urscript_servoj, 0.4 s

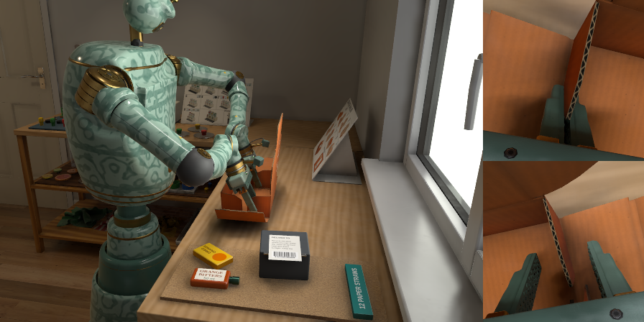R joints 65 17 -94 107 64 -105 126, 426 -17 46, 44 1 -90, 2 -100 0, 50. L joints 82 50 -121 122 50 -73 117, 409 224 21, 41 1 -91, 2 -100 0, 2. Torso joints 350. Base. Camera 591 -1223 610, -16 93 -32, 99 17 1
servoj([1.1318, 0.3001, -1.6471, 1.8668, 1.1185, -1.8377, 2.1911]) # right
rq_move(138) # right
servoj([1.4349, 0.8717, -2.1038, 2.1243, 0.8728, -1.2691, 2.0465]) # left
rq_move(249) # left
set_torso([0.350])
set_base([0.000, 0.000, 0.0000])

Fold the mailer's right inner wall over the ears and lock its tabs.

servoj([1.1505, 0.2803, -1.5959, 1.8595, 1.4054, -1.8910, 2.1892]) # right
servoj([1.4156, 0.8738, -2.1068, 2.1194, 0.8333, -1.2661, 2.0629]) # left
rq_move(255) # left
set_base([0.000, 0.000, -0.0002])
